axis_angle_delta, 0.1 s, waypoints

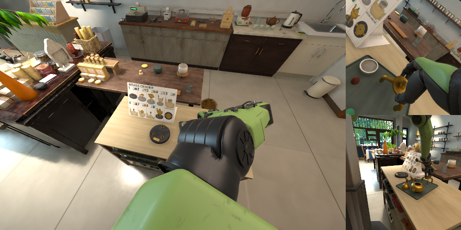R 167 -616 87, -4 -1 -100, 66 -75 -2, 49, tips 15 13 124, 24 77 125, 6 76 125, -10 41 57. Base. Head -58 54. Camera 89 -64 873, 31 -50 -81, -85 -53 0

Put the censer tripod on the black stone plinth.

position: 2.9 3.0 4.0; rotation: -0.25 0.06 -0.97 11.1; gripper: 3.5; thumb: 0.2 3.0 -0.6; index: -0.2 -1.5 -0.3; middle: 0.0 -1.4 -0.4; ring: 0.0 0.0 0.0
base: 0.0 0.0 0.0
head: 0.2 0.0
